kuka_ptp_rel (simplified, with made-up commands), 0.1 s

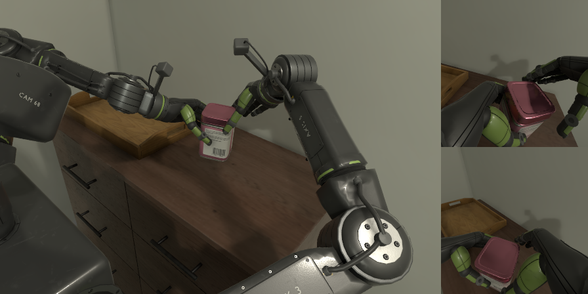R joints 100 27 -67 82 -80 70 -137, 519 17 1022, -24 49 -84, 89 46 2, 96, tips 15 -13 122, 21 104 125, 4 106 125, -13 107 121, -27 101 104. L joints -45 136 61 124 58 -45 143, 498 56 976, 31 -73 -61, -92 -38 -1, 68, tips 10 -9 124, 20 -91 126, 4 -91 126, -12 -90 121, -28 -103 103. Torso joints 216. Camera 4 -365 1338, 66 53 -53, 65 -76 5

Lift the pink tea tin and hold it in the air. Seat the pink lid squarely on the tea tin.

R: PTP_REL {A1 -1.93, A2 0.67, A3 1.30, A4 -0.12, A5 1.71, A6 -1.54, A7 0.24}
L: PTP_REL {A1 0.98, A2 -0.68, A3 -0.33, A4 -0.69, A5 2.47, A6 1.28, A7 -2.76}
L: GRIP(53.0)
